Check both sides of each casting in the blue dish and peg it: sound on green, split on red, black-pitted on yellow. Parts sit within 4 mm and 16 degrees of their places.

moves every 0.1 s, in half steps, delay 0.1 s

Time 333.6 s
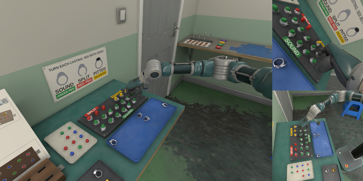C534 R498625423505599515404500527015t515525624i515567625m506544572r490540564l478540558e602574406

R530480439489466500500r500500502
R538492425487458501500
R542506415485454500500m500500501l501499501
R541514417485454500500
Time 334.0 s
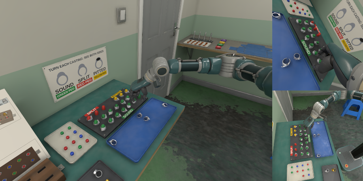C534 R504622410501600508400501502018t515524624i515570626m506544574r490540566l478540559e609571407

R534518430487460499500
R525514447491470501500e517494500
R514508469494484500500
R506502490498494499500
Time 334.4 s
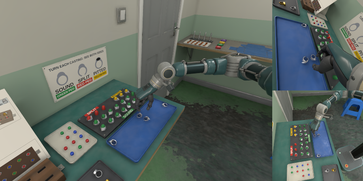C534 R510626396500600501403500476018t515524624i515570626m506544574r490540566l479539560e615570407

hold
hold
R501512496
R501524496
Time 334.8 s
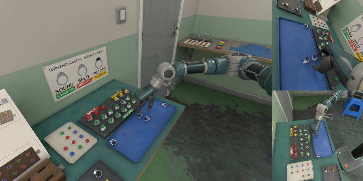C534 R510626396500600501403500475018t515524624i515570626m506544574r490540566l479539560e615569407

R503530499
R503526499
R501522496
R501514496
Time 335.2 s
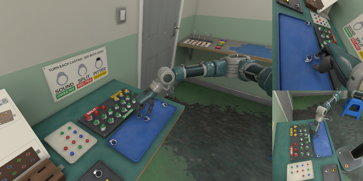C534 R511632396500600500403500475018t515524624i515570626m506544574r490540566l479539560e615571407

R507506498
R514500503
R518498503
R520498504
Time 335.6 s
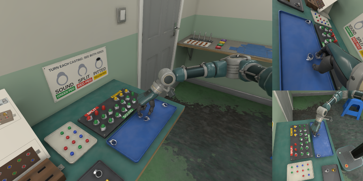C534 R512633397500600501403500475018t515524624i515570626m506544574r490540566l479539560e616571407

R518498503
R516496504
R508490501
R503482499
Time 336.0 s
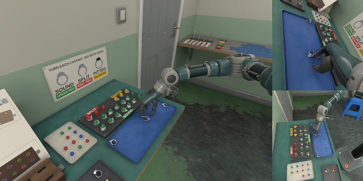C534 R516633398500600501403500475018t515524624i515570626m506544574r490540566l479539560e619570407

R499474497
R495472496
R476476490
R456482485
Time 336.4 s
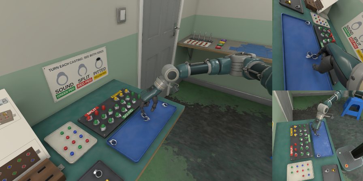C534 R515628398500600501403500475018t515524624i515570626m506544574r490540566l479539560e619568407

R464490488
hold
hold
hold
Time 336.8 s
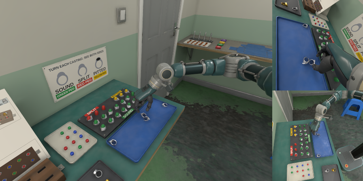C534 R509627396500600500403500475018t515524624i515570626m506544574r490540566l479539560e613571407

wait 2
R500500496
hold
R501500496
hold
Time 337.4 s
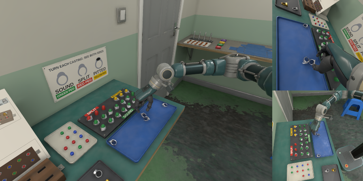C534 R509627396500600500403500475018t515524624i515570626m506544574r490540566l479539560e614571407

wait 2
R501500496500484500500
R504502495500468500500
R504504495499462502500
R506508496499462502500
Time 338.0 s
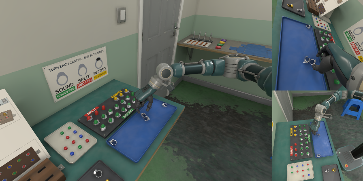C534 R510627396500600501406500465018t515524624i515570626m506544574r490540566l479539560e613571407

R506512496500462500500
R504516495500464500500
R501518496500478500500
R501520498
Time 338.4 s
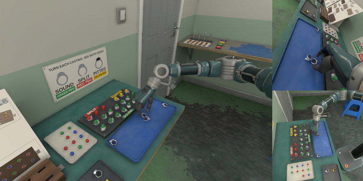C534 R511630396500600500419500441018t515524624i515570626m506544574r490540566l479539560e609574406

R503516499
R503510499
hold
hold
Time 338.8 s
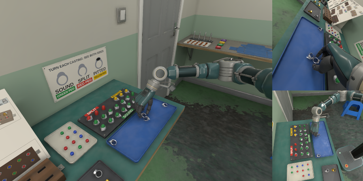C534 R511633396500600500421500438018t515524624i515570626m506544574r490540566l479539560e609575406

R501500496
hold
hold
R501498498
hold
R501496498
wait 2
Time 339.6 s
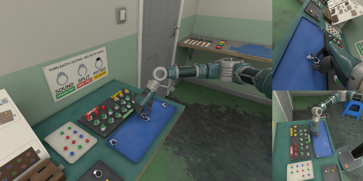C534 R511633396500600500421500438018t515524624i515570626m506544574r490540566l479539560e609575406

hold
Rt500505500i499495500
hold
Ri500494500
R503500497t500504500i501494500
Rt500504500i500496500e499494502
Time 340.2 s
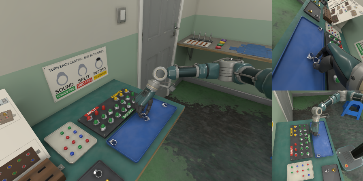C534 R511633396500600500421500438012t515528624i515566626m506544574r490540566l479539560e609575406

Rt500501500i500497499m500500499r500500499
R501498498m500500498l500500499
Rt501501499r500501498l500501498
Rm500500498
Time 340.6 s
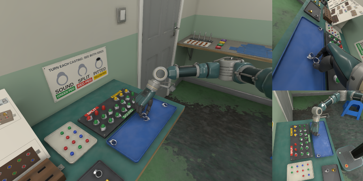C534 R511633396500600500421500438011t514528625i515564626m506544573r490540566l479539559e609574406

hold
hold
R501488496
R501476496498500499500
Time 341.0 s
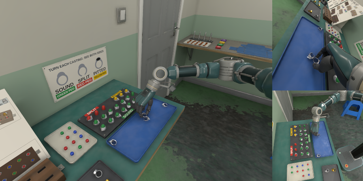C534 R511633396500600500421500438012t515527624i515564625m506544572r490541564l479540558e609574406

R501464492490504494500
R502458484477510489500
R502456477465518484500
R501460475456522481500
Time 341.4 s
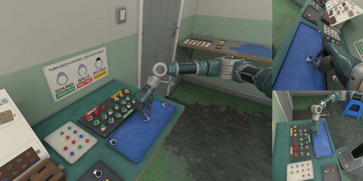C534 R511627394504600492419498441011t515527624i515564625m506544572r490541564l479540558e608573407

R497466475449526476500
R492468476446526474500
R487466478446526474500
R482462485445528476500
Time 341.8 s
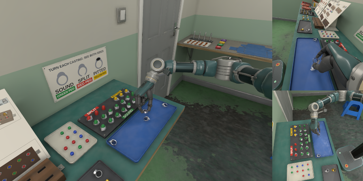C534 R511619388514589456410494458012t515527624i515564625m506544572r490541564l479540558e605575406

R478458491445528476500
R475456499446526474500e472508495
R469452507446526474500
R464450514446528474500
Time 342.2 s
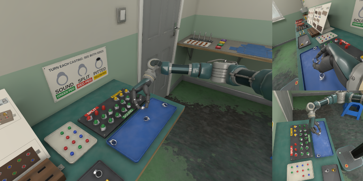C534 R507610385516561422402498479012t515527624i515564625m506544572r490541564l479540558e600577405

R462450521445528476500
R459450527447526477500e465524486
R456454534449526478500e461534480
R458460537451524477500e458538477
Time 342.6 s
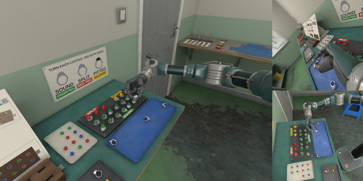C534 R498598389506523403401511497011t515527624i515564625m506544572r490541564l479540558e594580403

R465468535460520482500e463530479
R474476528471514486500e471520482
R488488515484508492500
R497496503
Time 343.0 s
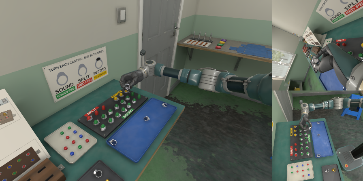C534 R490590397492493401403524506011t515527624i515564625m506544572r490541564l479540558e587587399

hold
hold
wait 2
R502498494
hold
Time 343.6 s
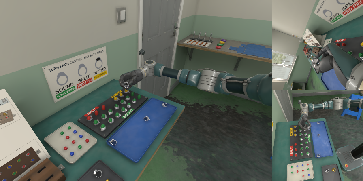C534 R489589398491491401404526506011t515527624i515564625m506544572r490541564l479540558e586587399

R502498494
hold
hold
hold
R496514499512504496500
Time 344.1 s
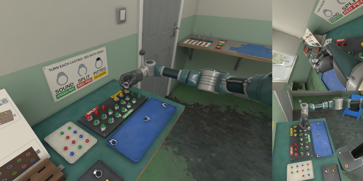C534 R489589398491491401404526506011t515527624i515564625m506544572r490541564l479540558e587587399

R490532498524510492500
R488548504537514487500
R487560510548516482500
R489564523555518481500
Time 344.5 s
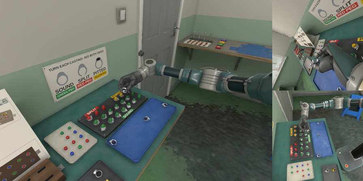C534 R486598399484511402407530519011t515528624i515564625m506544572r490541564l479540558e589586400

R492562531557520480500
R498556542559520480500
R504550551559520480500e515464517
R508540561558520478500
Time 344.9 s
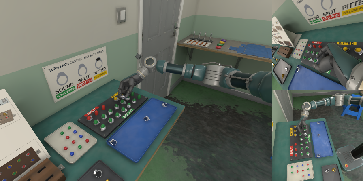C534 R485613407476552418416531544011t515528624i515564625m506544572r490541564l479540558e593581403

R515532566558520478500
R522520571560520478500
R526510575559520480500
R528504576557520481500
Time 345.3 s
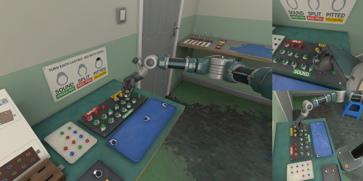C534 R488620424478584451428519566011t515528624i515564625m506544572r490541564l479540558e596573406

R531502570552518482500
R527504558545514483500
R522508543533510487500
R513514522518506492500
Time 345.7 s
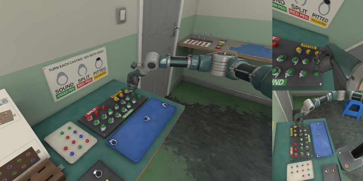C534 R494622439485598485438502578011t515528624i515564625m506544572r490541564l479540558e598569407

R507514505
R501510496
hold
hold
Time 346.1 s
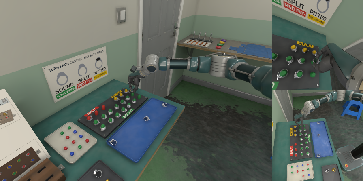C534 R495624441487599490439500579011t515528624i515564625m506544572r490541564l479540558e598570407

hold
R503502499
R504508500
R504514500
R503518499
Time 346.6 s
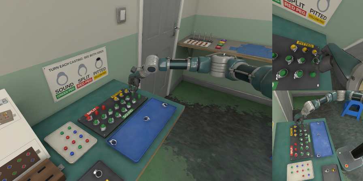C534 R495626442487599490439500579011t515528624i515564625m506544572r490541564l479540558e598570407

R501520496
R501518496
R501512498e494500500
R501508498
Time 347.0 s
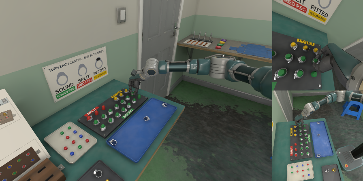C534 R496630442487599490439500579011t515528624i515564625m506544572r490541564l479540558e598572406

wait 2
R501498496
hold
Rt499502500i500499500r500500499
Rt500501500
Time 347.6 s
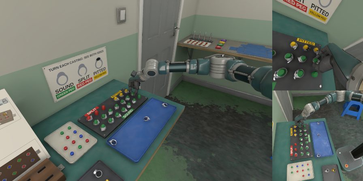C534 R496631442487599490439500579011t515527624i515564625m506544572r490541564l479540558e598571406

R501494498t500499500i500501500r500500501
R501492498i500501500r500500501
R501486496t500498500i500502500
R501476496t500497500i500503500
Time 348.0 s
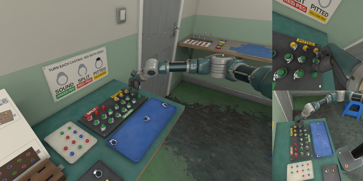C534 R496630442487599490439500579013t515526624i515565626m506544572r491541564l479540558e598571406

R502464494i500505500m500500501l500500501
R508464475503502499500m500500502r500500501
R515470452503504497500
R523484430504504495500l500499501
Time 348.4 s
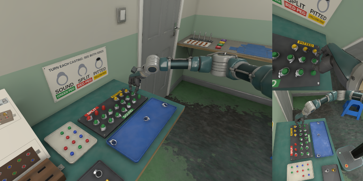C534 R496624439487599491440499580018t515524624i515569626m507544573r491541565l479540559e599569407

R528494412505504493500
R533500399506504491500m500500501
R533498395504504491500
R535500394504504491500r500500501e502496501
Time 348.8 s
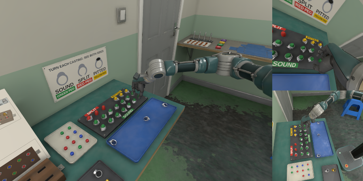C534 R503622420492600495442499582018t515524624i515570626m507544574r491541565l479539559e604568408

R535502394506506491500
R534506397506506491500
R530514402503504493500
R525518420503504493500
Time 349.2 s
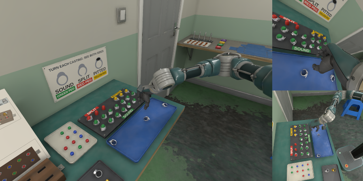C534 R510623399497600499446499584019t515524624i515570626m507544574r491541566l479539559e604569407

R520516439
R511510466
R505504487499500497500
hold
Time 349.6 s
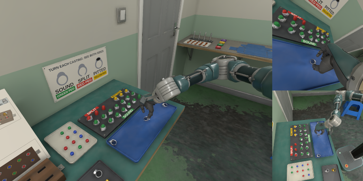C534 R513626389499600501447499585019t515524624i515570626m507544574r491541566l479539559e601572407

R499498497
R499500497
R499510497
R499522497
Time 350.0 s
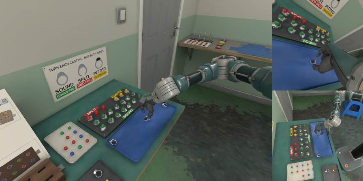C534 R513626389500600500447500585019t515524624i515570626m507544574r491541566l479539559e600572406

R501528496
R501526498
R501520498
R501514498
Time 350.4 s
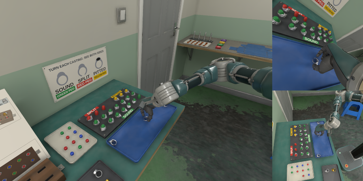C534 R513632389500600500447500585019t515524624i515570626m507544574r491541566l479539559e600574406

R501506496
R501502496
hold
hold
hold
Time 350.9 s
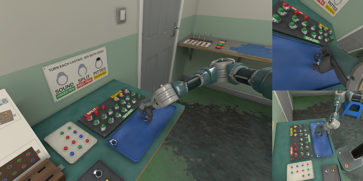C534 R513634389500600500447500585019t515524624i515570626m507544574r491541566l479539559e600575406

hold
hold
R500498500
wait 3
R501500496502484501500
R501500496502472501500
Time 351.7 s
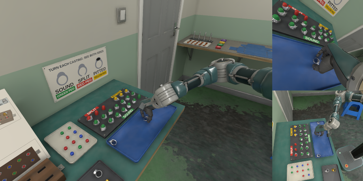C534 R513634389500600500447500585019t515524624i515570626m507544574r491541566l479539559e600575406

R503498497500478500500
hold
hold
hold
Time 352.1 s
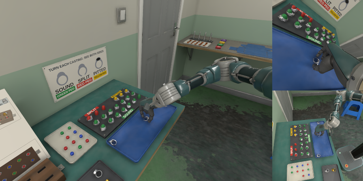C534 R513634389500600500436500577019t515524624i515570626m507544574r491541566l479539559e604574406

Rt500503500i500496500
Rt500505500i500494500
Ri500494500
Rt500504500i500494500
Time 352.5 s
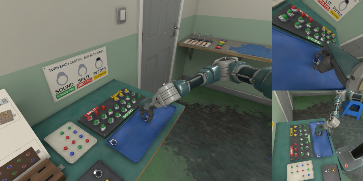C534 R513634389500600500436500577013t515527624i515566626m507544574r491541566l479539559e604574406

Rt500504500i500493500
Rt500502500i500496499r500500499
Rm500500498l500500499
R501490496r499500498
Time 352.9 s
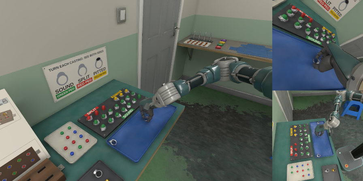C534 R513633389500600500436500577011t515528625i515563626m507544574r491541566l479539559e603574406

R500478496497500501500m500499498l500501498e503486503
R491462486487500506500e505482504
R478454474472500511500e507482505
R467452459457500515500e507488503
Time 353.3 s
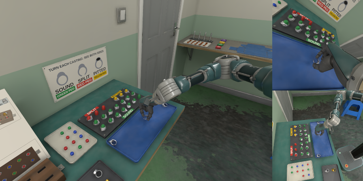C534 R511628387497600494436503576011t515527625i515563626m507543572r490541564l478540557e604572407

R458450449445500519500e506488502
R452446442438500521500
R449440443435500524500
R450430446432500525500
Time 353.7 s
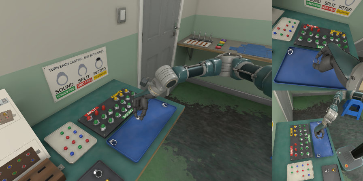C534 R501617375484588456434524571011t515527625i515563626m507543572r490541564l478540557e605569407

R453416451430500524500
R456402459432500525500
R459394469432502525500
R461384478432502525500
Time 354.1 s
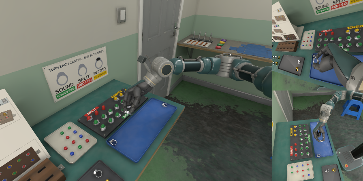C534 R491597365471553420428543554011t515527625i515563626m507543572r490541564l478540557e604571407

R466376489432500525500
R472374500434500526500
R477378508439500523500
R483398515450500519500e483518493
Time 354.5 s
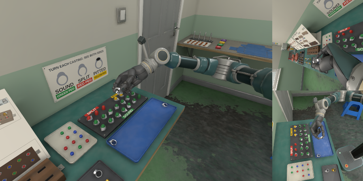C534 R484570363465504406419550532011t515527625i515563626m507543572r490541564l478540557e602574406

R490422513463500513500e485514494
R497456507477500508500e491514494
R500486500e497508497
hold
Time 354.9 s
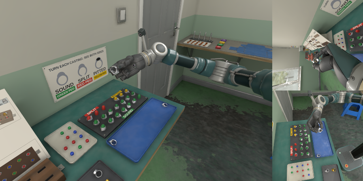C534 R482555366466480408415549520011t515527625i515563626m507543572r490541564l478540557e599577405

hold
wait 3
R500500494
hold
hold
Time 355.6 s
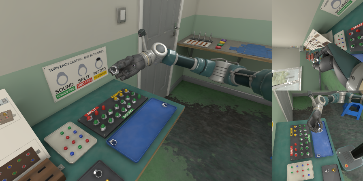C534 R482556366466480408415549520011t515527625i515563626m507543572r490541564l478540557e599578405

hold
R488524493513500494500
R472552489528502489500
R456580491542502486500
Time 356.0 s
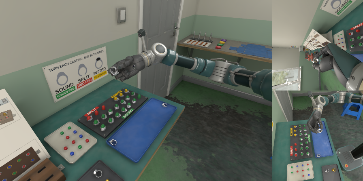C534 R481558366466483407416549522011t515527625i515563626m507543572r490541564l478540557e599577405

R448598495552504482500
R445606504559504480500
R448606512562504479500
R450604523563504477500
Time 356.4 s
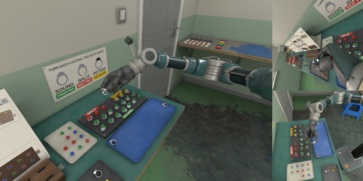C534 R470579366464520409422548541011t515527625i515563626m507543572r490541564l478540557e589574404

R453598531564506478500e437474486
R456588541564506478500
R459576549564504478500
R464566554564504478500
